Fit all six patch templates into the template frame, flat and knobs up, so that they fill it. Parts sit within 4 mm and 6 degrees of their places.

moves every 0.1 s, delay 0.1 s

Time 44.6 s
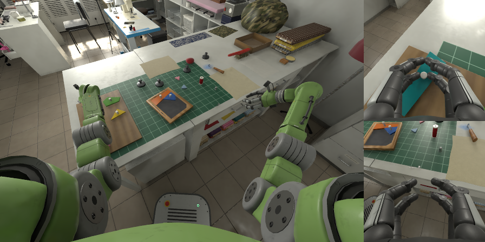C555 R596638383447569549568500573027t518478646i518522647m482522647r482478646e583599290 L345657401438567540554500584000t518507646i518494646m482485646r482513646e420606308

Lt500497499i500506498r500494499
hold
Lr500494498
L500497499
L500485499
L501470498
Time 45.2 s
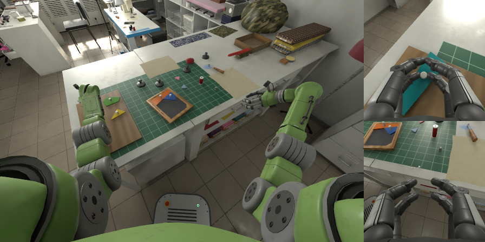C555 R596639383447569549568500573027t518478646i518522647m482522647r482478646e583599290 L345656401438567540554500584000t518507647i518495647m482485647r482513647e420606308

L507460498500503500500
L514460497500508500500
L522470496500513500500i500505498
L528482496500517500500t500497498
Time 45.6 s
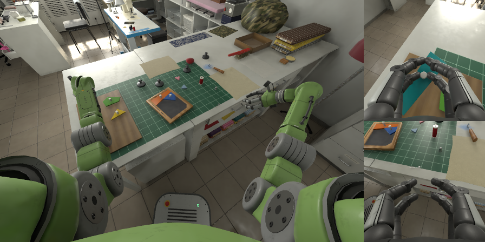C555 R596638383447569549568500573027t518478646i518522647m482522647r482478646e583599290 L349641401441567545561500580000t518507647i518495647m482485647r482513647e422604305

L532492496500519500500
L532497496500520500500
L533500496500520499500
L532500497500520499500t500498499i500504498
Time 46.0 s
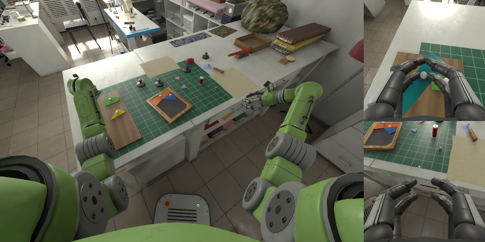C555 R596639383447569549568500573027t518478646i518522647m482522647r482478646e583599290 L363638400455567559580500560000t518508646i518495647m482485647r482513647e426609297

L532500497500520500500
L532499496500520500500
L533500495500520499500
L533500496500520499500
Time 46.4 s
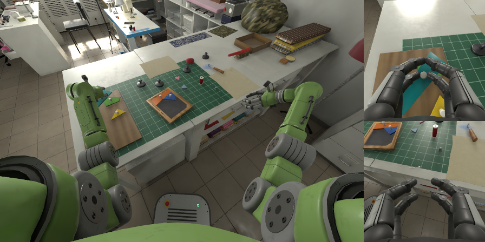C555 R596639383447569549568500573027t518478646i518522647m482522647r482478646e583599290 L377638399473567569593501536000t518508646i518495646m482485647r482513647e429612290

L532500496500520499500
L532499496500520499500
L532500496500520499500
L532500496500520500500
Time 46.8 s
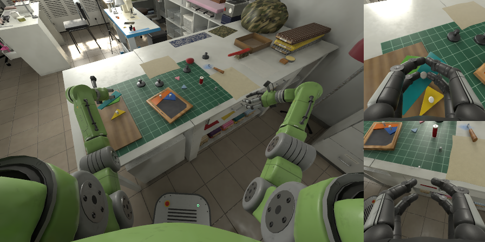C555 R596639383447569549568500573027t518478646i518522647m482522647r482478646e583599290 L391638398493567574600500509000t518508646i518495646m482485647r482513647e431614286

L532499496501520500500
L532499496500520499500
L532500496500521499500
L532500496500521499500
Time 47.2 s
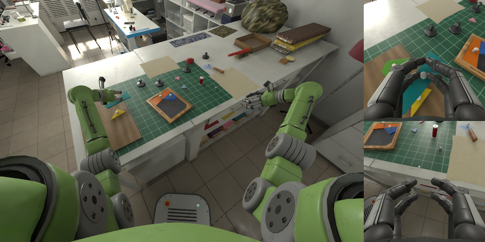C555 R596639383447569549568500573027t518478646i518522647m482522647r482478646e583599290 L405638397514567573598501481000t518508646i518495646m482485647r482513647e432614285

L532500496500520499500
L532500496500520500500
L532500496500520500500
L532499496500520499500
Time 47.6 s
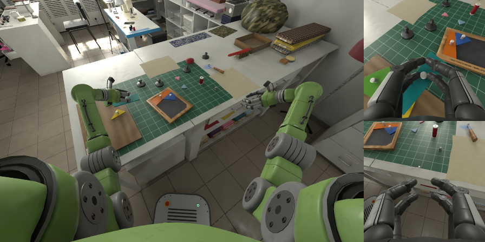C555 R596639383447569549568500573027t518478646i518522647m482522647r482478646e583599290 L419638395534567566589501454000t518508646i518495646m482485647r482513647e432613286

L532499496499520499500
L532500496499520500500
L532500496500520500500
L532499496500520499500
